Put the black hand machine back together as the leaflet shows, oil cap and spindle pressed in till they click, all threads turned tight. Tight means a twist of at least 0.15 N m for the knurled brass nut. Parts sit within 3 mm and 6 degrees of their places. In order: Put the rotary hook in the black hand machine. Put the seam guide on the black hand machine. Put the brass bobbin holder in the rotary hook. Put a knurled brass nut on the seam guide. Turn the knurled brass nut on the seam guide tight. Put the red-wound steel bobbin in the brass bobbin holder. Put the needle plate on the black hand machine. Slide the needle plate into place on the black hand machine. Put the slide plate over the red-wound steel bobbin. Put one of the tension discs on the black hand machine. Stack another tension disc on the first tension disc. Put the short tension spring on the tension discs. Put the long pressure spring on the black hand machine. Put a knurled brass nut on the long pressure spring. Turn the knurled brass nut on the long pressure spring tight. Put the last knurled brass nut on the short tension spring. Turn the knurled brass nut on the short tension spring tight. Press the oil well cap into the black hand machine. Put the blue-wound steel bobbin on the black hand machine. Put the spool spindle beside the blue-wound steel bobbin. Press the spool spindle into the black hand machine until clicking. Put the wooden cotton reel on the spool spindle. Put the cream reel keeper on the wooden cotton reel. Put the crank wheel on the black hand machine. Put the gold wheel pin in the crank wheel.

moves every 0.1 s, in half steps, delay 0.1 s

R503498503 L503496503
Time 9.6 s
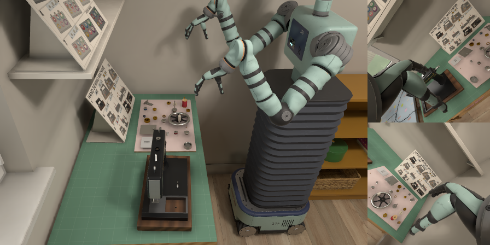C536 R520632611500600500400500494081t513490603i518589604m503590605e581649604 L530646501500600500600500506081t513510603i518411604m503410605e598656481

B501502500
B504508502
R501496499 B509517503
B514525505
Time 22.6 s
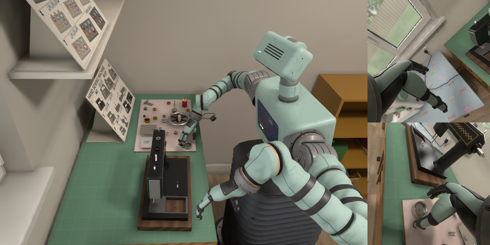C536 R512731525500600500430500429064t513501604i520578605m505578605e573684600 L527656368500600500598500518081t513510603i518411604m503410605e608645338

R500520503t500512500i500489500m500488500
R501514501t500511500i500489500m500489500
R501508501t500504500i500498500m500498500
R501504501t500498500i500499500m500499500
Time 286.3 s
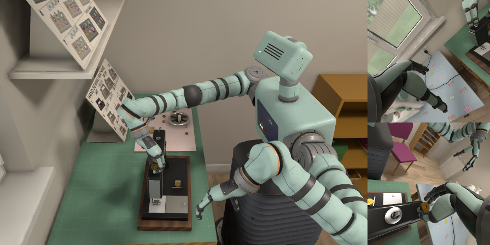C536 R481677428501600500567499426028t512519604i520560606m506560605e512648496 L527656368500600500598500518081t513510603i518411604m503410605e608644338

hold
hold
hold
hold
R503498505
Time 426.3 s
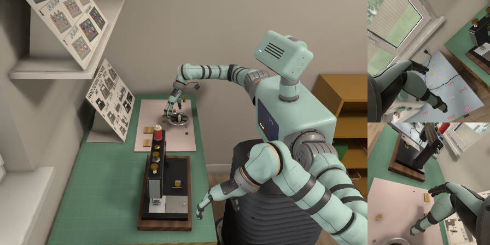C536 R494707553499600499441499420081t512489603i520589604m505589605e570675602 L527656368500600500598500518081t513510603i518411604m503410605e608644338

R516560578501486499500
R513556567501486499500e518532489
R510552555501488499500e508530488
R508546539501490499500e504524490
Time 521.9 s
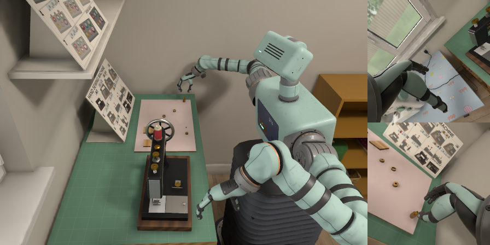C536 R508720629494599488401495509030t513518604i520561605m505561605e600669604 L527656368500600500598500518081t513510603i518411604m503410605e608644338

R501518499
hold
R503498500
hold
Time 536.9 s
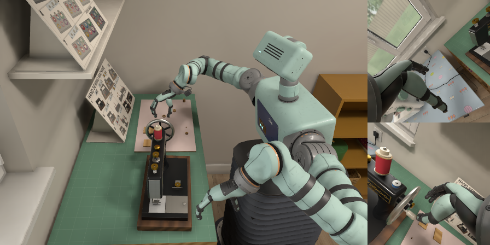C536 R483679508495598479400494494040t513513604i520566605m505566605e531657588 L527656368500600500598500518081t513510603i518411604m503410605e608645338

R536466553
R533468548e560456537
R526474539
R520480531
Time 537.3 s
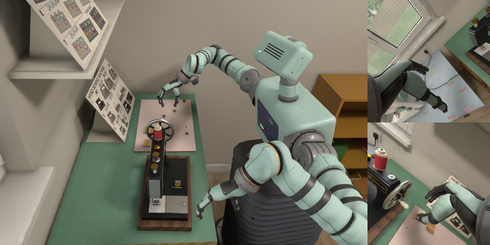C536 R490672519495598479400494494040t513513604i520566605m505566605e545646597 L527656368500600500598500518081t513510603i518411604m503410605e608645338

R515484522
R511488515
R508494509
hold
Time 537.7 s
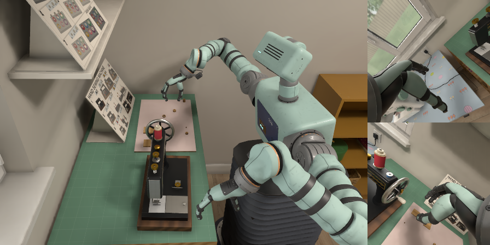C536 R493669523496598479400494494040t513513604i520566605m505566605e553639600 L527656368500600500598500518081t513510603i518411604m503410605e608645338

hold
R501496501
hold
hold
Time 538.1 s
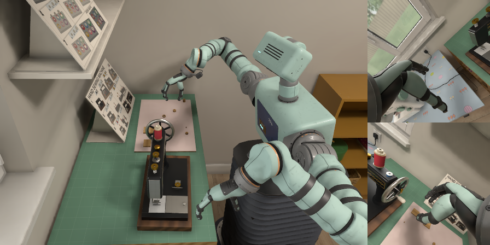C536 R493669524496598479400494494040t513513604i520566605m505566605e554639600 L527656368500600500598500518081t513510603i518411604m503410605e608645338

hold
hold
hold
hold
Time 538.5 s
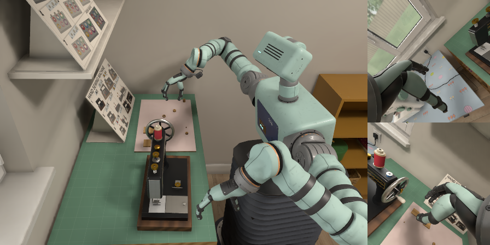C536 R493668524496598479400494494040t513513604i520566605m505566605e554639600 L527656368500600500598500518081t513510603i518411604m503410605e608645338

hold
hold
hold
hold
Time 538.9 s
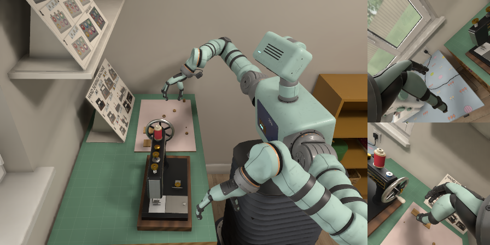C536 R493668524496598479400494494040t513513604i520566605m505566605e554639600 L527656368500600500598500518081t513510603i518411604m503410605e608645338

done
